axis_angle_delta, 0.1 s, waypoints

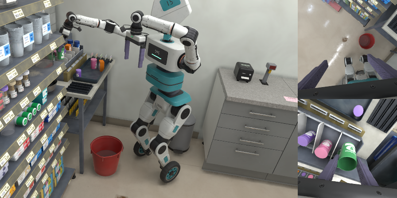R 598 -583 243, 30 -15 -94, 46 89 0, 55. L 428 107 381, 0 0 -100, 0 -100 0, 128. Base. Camera 1307 1252 952, -59 -64 -49, -78 62 12

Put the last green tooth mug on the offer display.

right position: 0.8 -0.6 -2.0; rotation: -0.25 -0.12 -0.96 0.8; gripper: 5.0
left position: 0.0 0.0 0.0
base: 0.0 0.0 0.0
